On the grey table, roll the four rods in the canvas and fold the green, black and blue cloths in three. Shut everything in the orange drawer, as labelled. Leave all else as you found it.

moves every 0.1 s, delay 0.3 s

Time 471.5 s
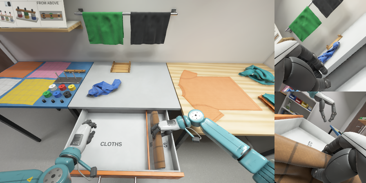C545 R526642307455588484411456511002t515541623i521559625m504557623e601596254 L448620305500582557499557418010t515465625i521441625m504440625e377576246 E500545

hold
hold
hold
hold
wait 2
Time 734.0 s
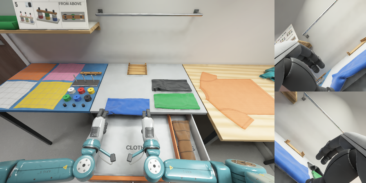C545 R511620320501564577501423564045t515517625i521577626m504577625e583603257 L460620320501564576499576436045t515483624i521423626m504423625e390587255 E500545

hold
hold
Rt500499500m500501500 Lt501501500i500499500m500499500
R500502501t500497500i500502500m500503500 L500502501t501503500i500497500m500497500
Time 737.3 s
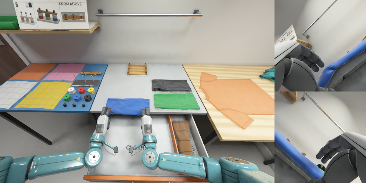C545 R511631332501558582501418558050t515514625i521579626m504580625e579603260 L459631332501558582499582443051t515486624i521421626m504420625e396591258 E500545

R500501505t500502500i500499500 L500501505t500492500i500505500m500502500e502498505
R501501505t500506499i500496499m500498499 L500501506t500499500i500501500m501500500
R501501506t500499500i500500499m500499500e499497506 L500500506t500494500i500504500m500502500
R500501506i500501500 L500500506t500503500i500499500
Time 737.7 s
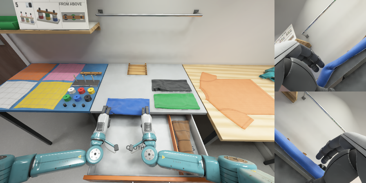C545 R511631334501558582501418558047t515516625i521577626m504578625e578603261 L459631335501558582499582443048t515484624i521422626m504421625e397591259 E500545

R500500505 L500500506t500502500
R500500505t500499500 L500500505
R500500506 L500500505
hold
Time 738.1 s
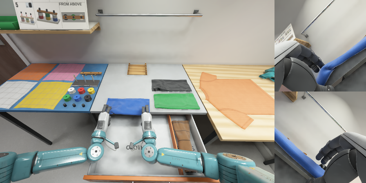C545 R511632337501558582501418558044t515518624i521576625m504577625e577602263 L459631337501558582499582442041t516480624i521425626m504423625e398591261 E500545

hold
L500500500
hold
Rt500503500i500497500m500497500 Lt500497500i500503500m500502500
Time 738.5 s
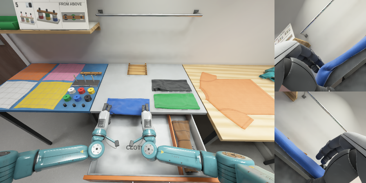C545 R511632339501558582501418558045t515517624i521577625m504577625e577602264 L460631339501557582499582443045t515483624i521423626m504423625e398591261 E500545

R500502499i500499500m500499500 L500502499m500501500
R500503498501500500500t500507499i500496499m500498499 L500503498t500493499i500505499m500502500
R499503497t500504500i500496500m500495500 L500504498t500497500i500504500m500504500
R500503497t500502500i500498500m500498500 L500503498t500496500i500505500m500505500
R500501498t501506499i500496500m500497500 L500501497i500504500m500505500
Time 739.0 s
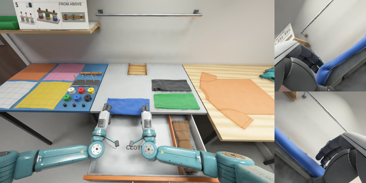C545 R511632338501558582501418558041t515519624i521576625m504575625e577602263 L459632339501558582499582442041t515481624i521426626m504424625e398591261 E500545

R500499498t500503500i500497500m500497500 L500499497t500497500i500505500m500505500
R500497498t500503500i500496500m500495500 L500498498t500497500i500505500m500505500
R500497498t499502500i500494500m500495500 L500497498t500496500i500505500m500505500
R500497499t500503500i500496500m500495500 L499497498i500505500m500505500
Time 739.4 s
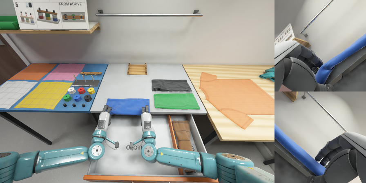C545 R511633337501557582501418557032t516525624i521571625m505572625e577602263 L459633338501557582499582443031t515476624i521431625m504430625e399591261 E500545

R500497499t500506500i500496500m500495500 L499497498t500496500i500505500m500505500
R500497499t500503500i500496500m500495500 L500497499t499496500i500504500m500505500
R500497499t500505500i500496500m500495500 L500497499t499496500i500505500m500505500
R500497499i500496500m500495500 L500497499t500496500m500505500
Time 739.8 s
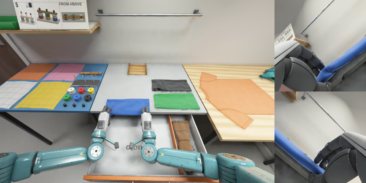C545 R511632336501557582501418557023t515528624i521566625m505566625e577602262 L459632337501558582499582442021t516472624i521437625m504436625e398591260 E500545

R500497499i500496500m500495500 L500497499t500496500i500506500m500505500
R501497500t500503500i500496500m500495500 L500497500t500496500i500506500m500505500
R501498500t500503500i500496500m500495500 L500497501t500496500i500506500m500505500
Rt500504500i500495500m500495500 Lt500495500i500507499m500505500
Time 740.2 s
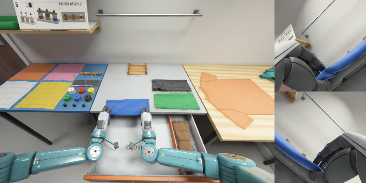C545 R511630336501557582501418557013t515533624i521561625m505560625e578602262 L459630337501558582499582442011t515468624i521442626m504442625e397591260 E500545

R500499500t500505500i500495500m500494500 Lt500495500i500507498m500506500
Rt500505500i500494500m500494499 Lt500494499m500506499
Rt499505500i500494500m500494499 Lt500496499i499504499m500502499
Rt499506500i500493499m500494499 Lt501489497i499508498m500504498
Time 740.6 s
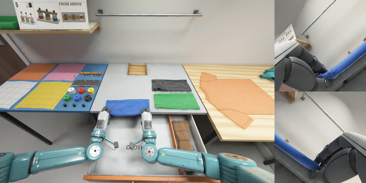C545 R511629336501557582501418557005t516535624i521557626m505555626e578602262 L459629337501557582499582443003t515465625i521447626m504447626e397590260 E500545

Ri500492498 Lt501484495i498512496m501505497
Rt500511497i499492498m500495498 Lt502480493i498514494m501507496
Rt501518494i498488496m500493497
Rt502523491i498486494m500491495
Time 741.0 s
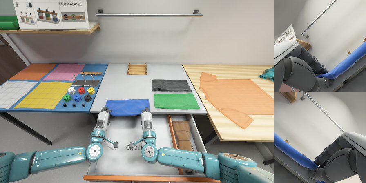C545 R511629336501557582501418557001t515535626i522553626m504551627e578602263 L459629337501557582499582443002t515465625i522449626m504448626e397590260 E500545

Rt502523492
hold
hold
R500500499499500500500 L500500498
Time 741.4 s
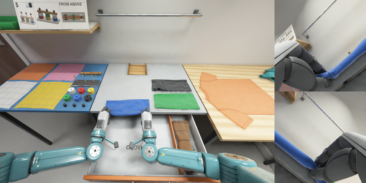C545 R511629336501557582501418557000t515537626i521552626m503550627e578602263 L459629337501557582499582443001t514464625i519448626m504449626e397590260 E500545

R500498498498500500500 L500498497
R500497497498500500500 L500497496499500500500
R500495496498500500500 L500495496498500500500
R500493496496500500500 L499494496496500500500
R500492496494500500500 L500492496494500500500
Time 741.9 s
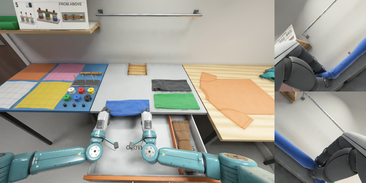C545 R511629335501558582501418558000t516537626i521552626m503550626e579602262 L459629336501557582499582443000t514464625i519448626m504449626e396590260 E500545

R500491497494500500500 L500491496494500500500
R500491496494500500500 L500490496494500500500e493491503
R500490496493500500500 L500490496493500500500
R500489496493500500500 L500490495493500501500
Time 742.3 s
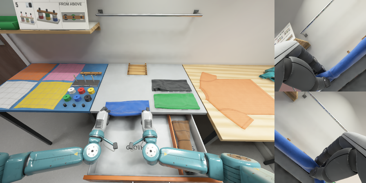C545 R511626334501563578501422563000t516537626i521551626m503550626e580602262 L459626334501562578499578438000t514464625i519448626m504449626e394588259 E500545

R500489496493500500500e503496505 L500489496492500500500
R500489495492500500500e502496506 L500489496491500500500
R500489495491500500500e501497505 L500489496491500500500
R500488496491500500500e500497505 L500488495492500500500
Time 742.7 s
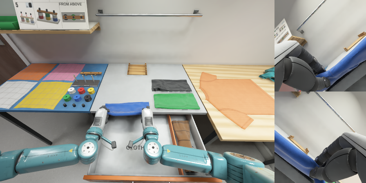C545 R511622332501570571501429570000t516537626i521551626m503550626e582601263 L459622332501570572499572430000t514464625i519448626m504449626e391585260 E500545

R500488496491501500500 L500488495492499500500
R500489496492500500500 L500489496492500500500
R500493497495500500500 L500493498495500500500
L500497499498500500500
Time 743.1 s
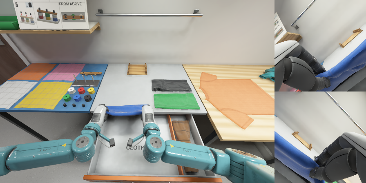C545 R511617329501579562501438579000t516537626i521551626m503549626e583599265 L459618330501578562499562422000t514464625i519448626m504449626e389581262 E500545

hold
hold
hold
R500496497498500500500 L500496498498500500500
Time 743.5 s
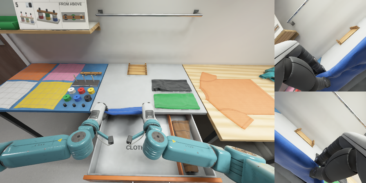C545 R511614328501583555501445583000t516537626i521551626m503549626e582598266 L459615328501583556499556417000t514464625i519448626m504449626e388579263 E500545

R500492495496500500500 L500491495495500500500
R500489494495500500500 L500489494494500500500
R499489494494500500500 L500490494494500501500
R500491493494500500500 L500490495495500500500
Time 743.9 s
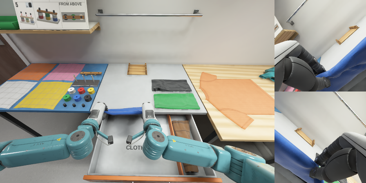C545 R511613327501584554501446584000t516537626i521551626m503549626e582598266 L459613327501584554499554416000t514464625i519448626m504449625e387579263 E500545

R501492493495500500500 L501491494495500500500
R503493493496500500500 L503493493495500500500
R504495494496500500500 L505495493496500500500
R506498494497500500500 L506498493497500500500
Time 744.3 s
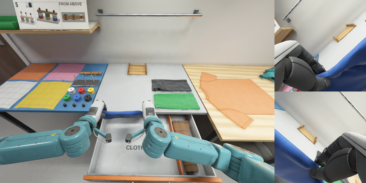C545 R511609324501588547501453588000t516537626i521551626m503549626e581598268 L459609325501588547499547412000t514464625i519448626m504449625e387576264 E500545

R508500494498500500500e508497499 L507500494498500500500
R509502496498500500500 L509503496498500500500
R510505497 L511505498
R511508499 L511507500e511506508
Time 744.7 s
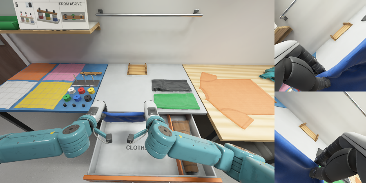C545 R513608321500591542501458591000t516537626i521551626m503549626e581598268 L461608321501591542499542409000t514464625i519448626m504449625e388576266 E500545

R512508501 L511508501
R512508502 L512509502
R512509502 L512509502
R512509503 L512509502
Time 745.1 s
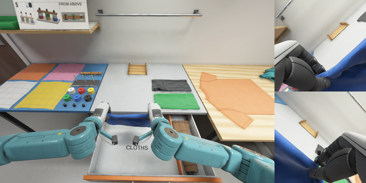C545 R517610320500591541501459591000t516537626i521551626m503549626e586597266 L466610321500591541499541409000t514464625i519449626m504449625e392579268 E500545

R512509503 L512509502
R512510502 L512509502
R511510502 L511509502
R510509503 L510510503
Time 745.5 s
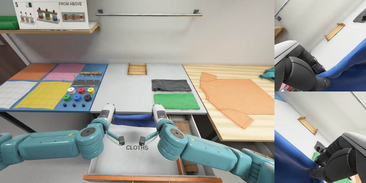C545 R523614321500591541501459591000t516537626i521551626m503549626e592596263 L471614322500591541499541409000t514464625i519449626m504449625e397582270 E500545

R509509503e510495497 L509510503
R508510503 L508510503
R507510504 L506510503
R506510504 L506509504
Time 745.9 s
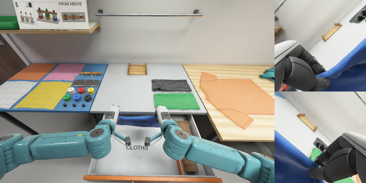C545 R527618322500591541501459591000t516537626i521551626m503549626e597595260 L476618323500591541499541409000t514464625i519449626m504449625e402585271 E500545

R506510504 L506509504e506501504
R506509504 L505510504
R506509504 L506510504
R506510504 L506510504
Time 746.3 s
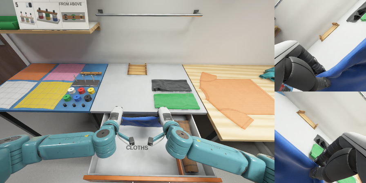C545 R530622324500591541501459591000t516537626i521551626m503549626e600594258 L479622324500591541499541409000t514464625i519449626m504449625e405588272 E500545

R505509503 L505509503
R503506502 L503505502
hold
L500500500
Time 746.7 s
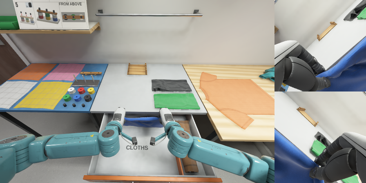C545 R533626325500591541501459591000t516537626i521551626m503549626e601594257 L481627326500591541499541409000t514464625i519449626m504449625e407589272 E500545

hold
hold
hold
R500502499 L500503499
R500505498 L500506498
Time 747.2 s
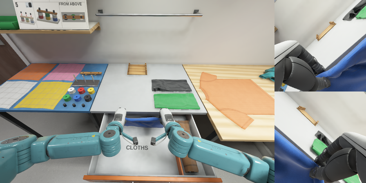C545 R533627326500591541501459591000t516537626i521551626m503549626e602594256 L482627326501591541499541409000t514464625i519449626m504449625e408589272 E500545

R500507496 L500507496
R500507495499500500500 L500507495499500500500
R501507494 L500507494
R501507493499500500500 L500507493498499500500
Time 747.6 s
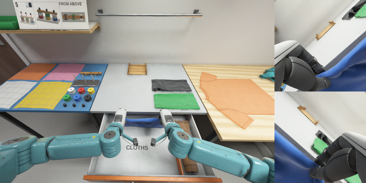C545 R533629325500591541501459591000t516537626i521551626m503549626e602594256 L482629326501591541499541409000t514464625i519449626m504449625e408590272 E500545

R500507492498500500500 L500507492
R500507491 L500507491498500500500
R500508491498500500500e501500498 L500507491
R500508491498500500500 L499508491498500500500
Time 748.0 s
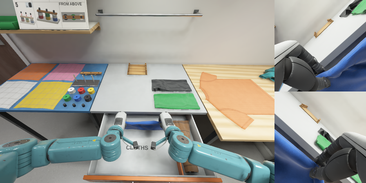C545 R533632322500592539501461592000t516537626i521551626m503549626e602595254 L482632323500592539499539408000t514464625i519449626m504449625e409591270 E500545

R500509491498501500500 L499510491498500500500
R500510491498500500500 L500510491498500500500e500501498
R500511491498500500500 L500510492498500500500
R500511492498500500500 L500510492498500500500
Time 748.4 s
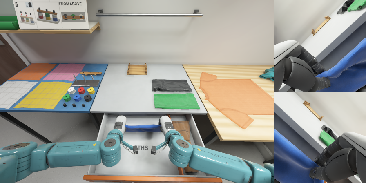C545 R533635318500593537501463593000t516537626i521551626m503549626e602595253 L482635319500593537499537407000t514464625i519449626m504449625e408593268 E500545

R500511492498500500500 L500511491498500500500
R500510491498500500500 L500511491498500500500
R500510491 L500510491
R500510492498500500500 L500510492498500500500
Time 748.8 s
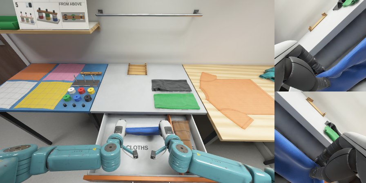C545 R533640314500594534501466594000t516537626i521551626m503549626e602596250 L482640315500594534499534406000t514464625i519449626m504449625e408594267 E500545

R500510492498500500500 L500510491
R500509491498500500500 L500509491498500500500
R500509491498500500500 L500509491498500500500
R500509491498500500500 L500509492498500500500
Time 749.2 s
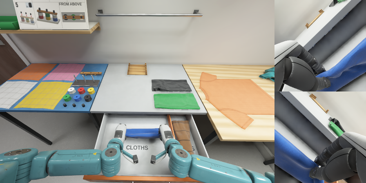C545 R533645310500595531501469595000t516537626i521551626m503549626e602597248 L482645311500595532499532405000t514464625i519449626m504449625e409595265 E500545

R500509491498500500500e500500499 L500509492498500501500
R500508492498500500500 L500508492498500500500
R500505496 L500505494
hold
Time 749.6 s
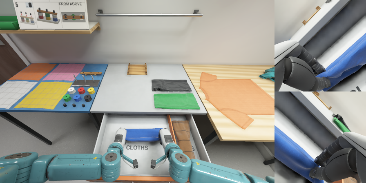C545 R533649306500596529501471596000t516537626i521551626m503549626e602598246 L482649307500596529499529404000t514464625i519449626m504449625e409597262 E500545

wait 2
R500501499 L500501500
R500502497 L500502498499500500500e500499503
R500503496499500500500 L500503496
R500503496 L500503496
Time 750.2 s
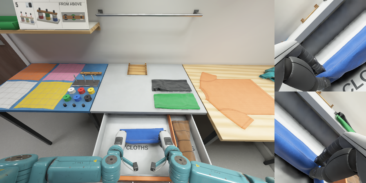C545 R533651305500596528501472596000t516537626i521551626m503549626e602598245 L482651305500596528499528404000t514464625i519449626m504449625e409598261 E500545

R500504496 L499504496
R500504495 L499504496499500501500
R500504496499500500500 L500504496
R500504496 L500503496499500500500
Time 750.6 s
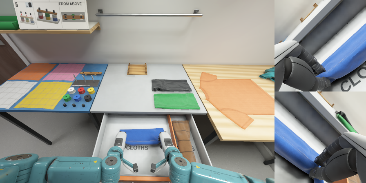C545 R533651303500596527501473596000t516537626i521551626m503549626e602598245 L482651304500596527499527404000t514464625i519449626m504449625e409598261 E500545

R500503497 L500503497
hold
hold
R500500500
